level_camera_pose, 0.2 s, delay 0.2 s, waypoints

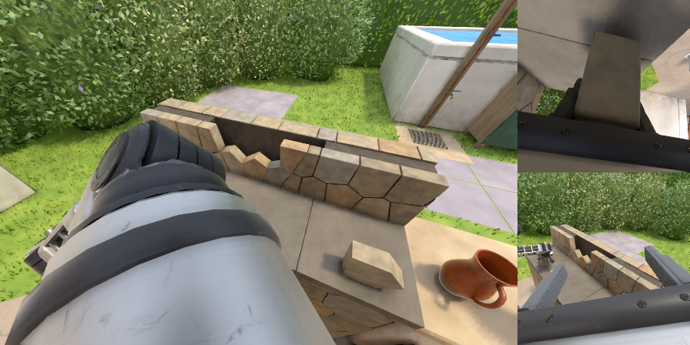R 360 52 -14, -37 7 93, 87 -33 37, 110. L -324 501 441, -62 73 30, -41 2 -91, 52. Base. Head 63 43. Camera 1357, 0 69 72, 100 0 0
R590513247463507593587467537110 L419625360438573530459502409052 B500500500 E500500

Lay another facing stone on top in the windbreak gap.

R590513246463507593587467537110 L437611364458580543454522414036 B500500501 E498499
